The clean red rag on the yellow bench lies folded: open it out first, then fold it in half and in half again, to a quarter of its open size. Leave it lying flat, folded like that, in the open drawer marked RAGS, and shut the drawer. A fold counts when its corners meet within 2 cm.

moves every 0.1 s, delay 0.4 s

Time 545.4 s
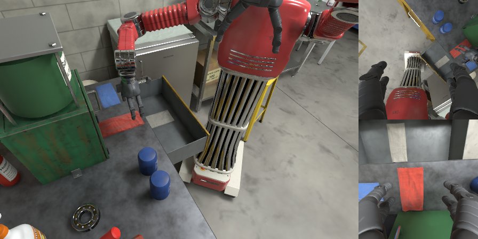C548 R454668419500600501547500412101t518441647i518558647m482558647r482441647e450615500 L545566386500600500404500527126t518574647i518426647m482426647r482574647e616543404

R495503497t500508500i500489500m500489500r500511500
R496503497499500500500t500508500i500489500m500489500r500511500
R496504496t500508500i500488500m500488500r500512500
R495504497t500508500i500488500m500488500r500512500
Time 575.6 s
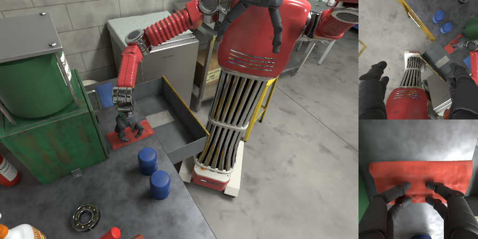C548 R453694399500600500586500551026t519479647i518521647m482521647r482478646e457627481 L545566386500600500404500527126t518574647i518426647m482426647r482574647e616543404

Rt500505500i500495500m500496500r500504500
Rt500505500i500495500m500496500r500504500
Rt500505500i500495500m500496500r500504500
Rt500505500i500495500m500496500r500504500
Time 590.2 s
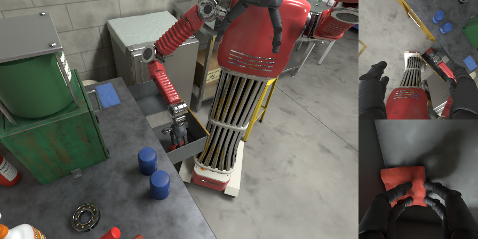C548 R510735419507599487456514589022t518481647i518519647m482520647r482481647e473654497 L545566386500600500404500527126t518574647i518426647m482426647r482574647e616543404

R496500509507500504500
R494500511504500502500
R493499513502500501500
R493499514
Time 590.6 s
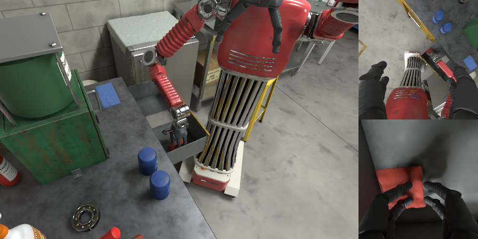C548 R509736422499600501456498590022t518481647i518519647m482520647r482481647e475656492 L545566386500600500404500527126t518574647i518426647m482426647r482574647e616543404

R494499512
R494498511
R496497507
R498497503
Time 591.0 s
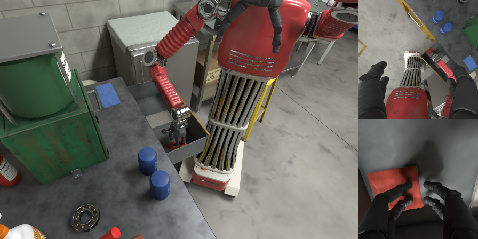C548 R506736427496600507456492589022t518481647i518519647m482520647r482481647e473654494 L545566386500600500404500527126t518574647i518426647m482426647r482574647e616543404

R500497501
hold
hold
hold
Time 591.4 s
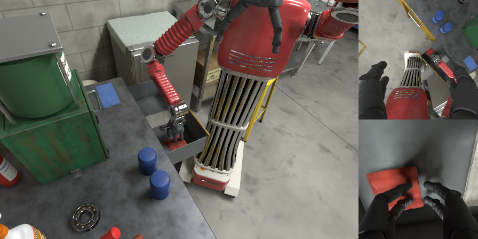C548 R504736430496600507456492589022t518481647i518519647m482520647r482481647e471653497 L545566386500600500404500527126t518574647i518426647m482426647r482574647e616543404

R501493499499499500500t500497500i500503500m500503500r500497500
R502487497498498499500t500496500i500504500r500496500
R504483493497497498500m500503500
R507483488497497498500
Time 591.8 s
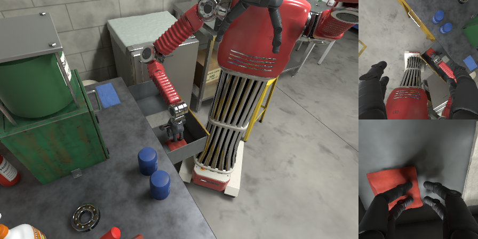C548 R504736430496600507456492589022t518481647i518519647m482520647r482481647e471653497 L545566386500600500404500527126t518574647i518426647m482426647r482574647e616543404

R510486481497498498500
R514490477
R512493480499500499500
R508495485498500499500
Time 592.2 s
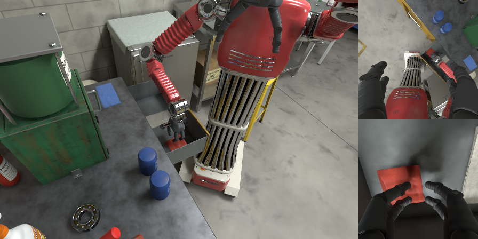C548 R506730427498600503452496588029t518477647i518523647m482523647r482477647e470651496 L545566386500600500404500527126t518574647i518426647m482426647r482574647e616543404

R504497493
hold
hold
hold
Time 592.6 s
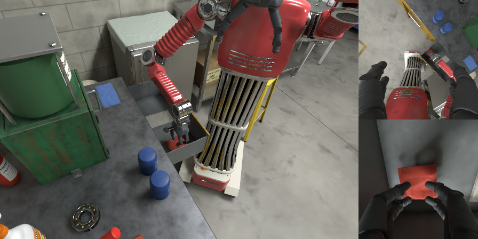C548 R510727418500600500452500587030t518477647i518523647m482523647r482477647e473653490 L545566386500600500404500527126t518574647i518426647m482426647r482574647e616543404

R500504501500498500500
R501509501500496500500
R502515500500495500500
R502518500500495500500
R501516501500496500500
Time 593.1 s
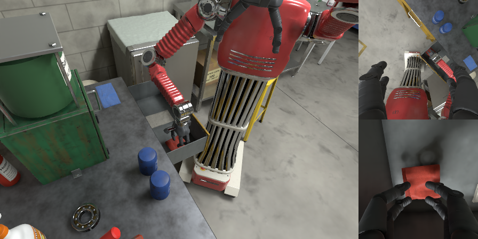C548 R511727417500600500451500587030t518477647i518523647m482523647r482477647e473653489 L545566386500600500404500527126t518574647i518426647m482426647r482574647e616543404

R500510501
R499505503
R498502505
R496500507
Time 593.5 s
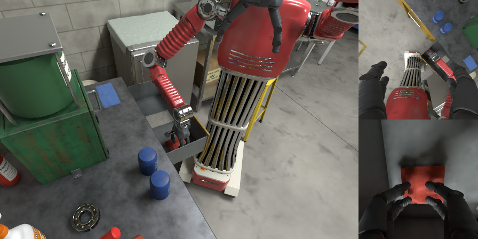C548 R511734417500600500445500583030t518477647i518523647m482523647r482477647e475655488 L545566386500600500404500527126t518574647i518426647m482426647r482574647e616543404

R496498508
R497496507
R498493503
R501489499
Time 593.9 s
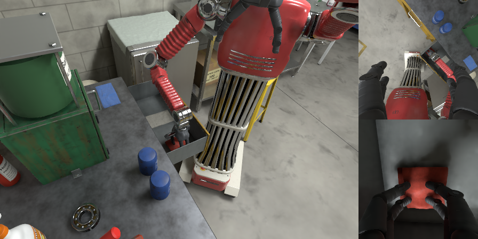C548 R511737419500600500444500583030t518477647i518523647m482523647r482477647e475655490 L545566386500600500404500527126t518574647i518426647m482426647r482574647e616543404

R503486495
R503489494
R503494494
R503497497
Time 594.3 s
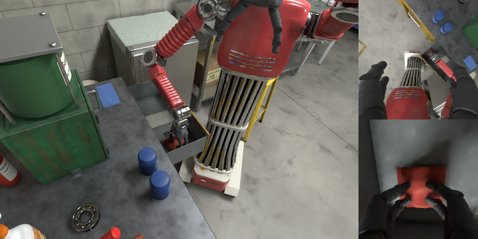C548 R509735421500600500444500583030t518477647i518523647m482523647r482477647e473654491 L545566386500600500404500527126t518574647i518426647m482426647r482574647e616543404

hold
hold
hold
R500500500
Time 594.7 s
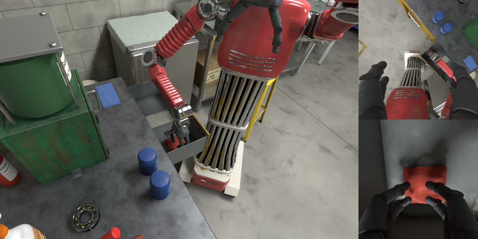C548 R511732418500600500444500583030t518477647i518523647m482523647r482477647e474654489 L545566386500600500404500527126t518574647i518426647m482426647r482574647e616543404

R500502499500499501500
R501503498
R501504498500499500500
R501504499500499500500
R501504500
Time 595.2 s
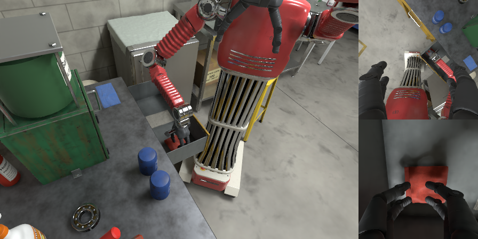C548 R511732418500600500444500583030t518477647i518523647m482523647r482477647e474654489 L545566386500600500404500527126t518574647i518426647m482426647r482574647e616543404

R501504500500499500500
R501503501
R501501500
R500501500
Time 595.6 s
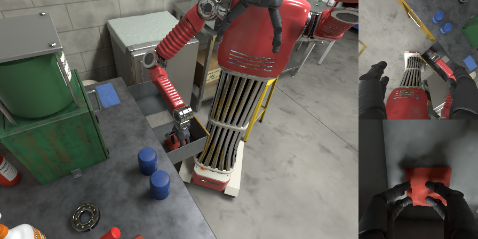C548 R511734417500600500443499582030t518477647i518523647m482523647r482477647e475655488 L545566386500600500404500527126t518574647i518426647m482426647r482574647e616543404

R500501501
R500501501
R500501501
R500502501
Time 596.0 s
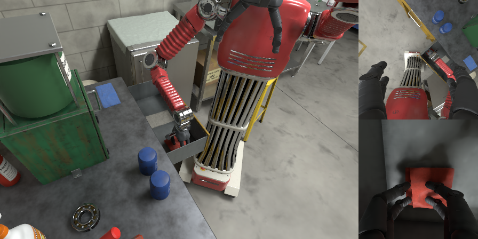C548 R512736417500600500442499582030t518477647i518523647m482523647r482477647e476655487 L545566386500600500404500527126t518574647i518426647m482426647r482574647e616543404

hold
R500501500
R500502500
R500498501
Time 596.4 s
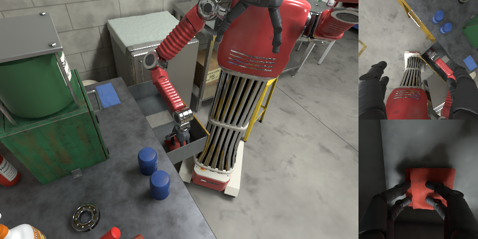C548 R511737417500600500442500582030t518477647i518523647m482523647r482477647e476656488 L545566386500600500404500527126t518574647i518426647m482426647r482574647e616543404

R500498501
hold
hold
hold
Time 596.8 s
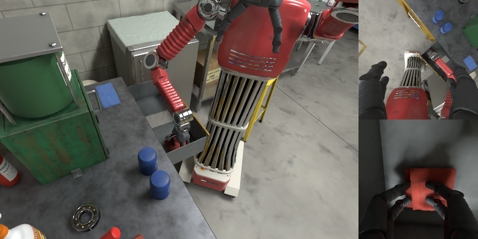C548 R511737417500600500442499582030t518477647i518523647m482523647r482477647e476656487 L545566386500600500404500527126t518574647i518426647m482426647r482574647e616543404

hold
hold
hold
R500500501
R500501500
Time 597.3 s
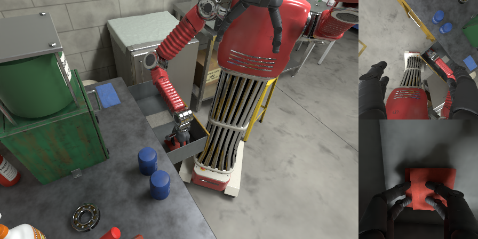C548 R511737417500600500442500582030t518477647i518523647m482523647r482477647e476656487 L545566386500600500404500527126t518574647i518426647m482426647r482574647e616543404

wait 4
Rt500504500i500496500m500497500r500504500
Rt500505500i500495500m500495500r500505500
Rt500502500i500498500m500498500r500502500
Rt500512496i500482494m500482494r500518494
Rt500522490i500469485m500469485r500532484
Rt500521490i500470485m500470485r500531484
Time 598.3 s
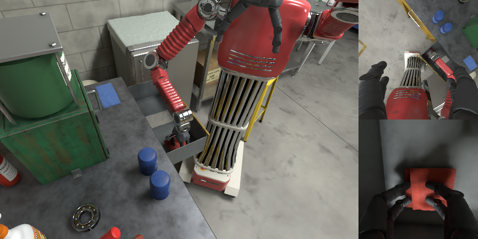C548 R511737417500600500442499582026t518479647i518521647m482522647r482479647e476656487 L545566386500600500404500527126t518574647i518426647m482426647r482574647e616543404

Rt500511496i500485494m500485494r500517493
R500499501t500507498i500492497m500491497r500510496
Rt500504499i500496499m500495499r500506498
Rt500503500i500498500m500497500r500504499
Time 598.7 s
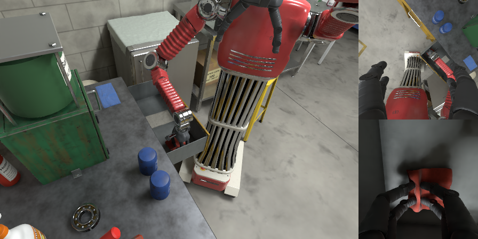C548 R511738417500600500442499582002t518489644i518507642m482508642r482491643e476656487 L545566386500600500404500527126t518574647i518426647m482426647r482574647e616543404

Rt500501500i500500501m500500501r500502500
Ri500501501m500501501r500501500
Rt500501500i500501501m500501501r500500501
Rt500499500i500502501m500501501r500499500
Rt500495501i500506502m500506502r500495501
Rt500490501i500511502m500510502r500489501
Rt500490501i500512501m500511501r500488501
Rt500492501i500511501m500511501
Rt500495501i500509501m500509501
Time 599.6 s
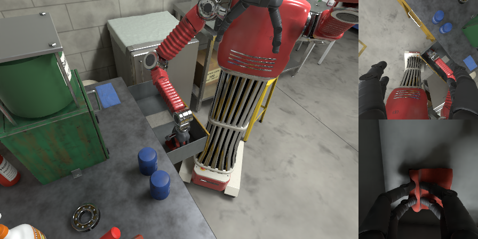C548 R511738417500600500442500582008t518487646i518511645m482512645r482489645e476656487 L545566386500600500404500527126t518574647i518426647m482426647r482574647e616543404

Rt500497500i500507501m500507501
Rt500500499m500506501r500497501
Rt500501500i500504501r500499501
hold
